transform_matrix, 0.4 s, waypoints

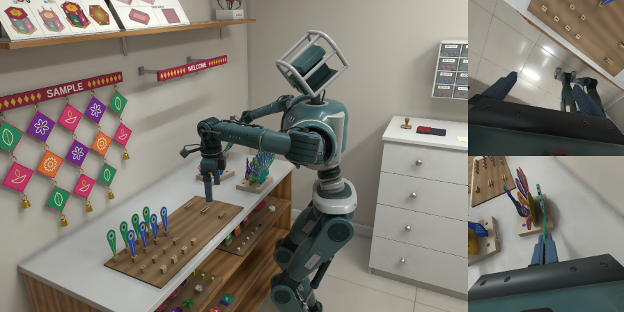R 476 -524 890, 43 64 -64, 83 -55 0, 1. L 361 408 1081, 0 0 -100, 0 -100 0, 110. Base. Camera 100 1469 1632, 16 -91 -37, -99 -16 -3
right matrix: 0.352 0.832 0.428 0.476 0.529 -0.554 0.643 -0.524 0.772 0.000 -0.635 0.890; gripper: 0.001
left matrix: 1.000 0.001 0.000 0.361 0.001 -1.000 0.000 0.408 0.000 0.000 -1.000 1.081; gripper: 0.110
base: 0.000 0.000 0.000

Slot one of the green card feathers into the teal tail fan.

right matrix: 0.343 0.837 0.426 0.482 0.523 -0.547 0.654 -0.517 0.780 -0.001 -0.626 0.885; gripper: 0.000
left matrix: 1.000 0.001 0.000 0.362 0.001 -1.000 0.000 0.408 0.000 0.000 -1.000 1.081
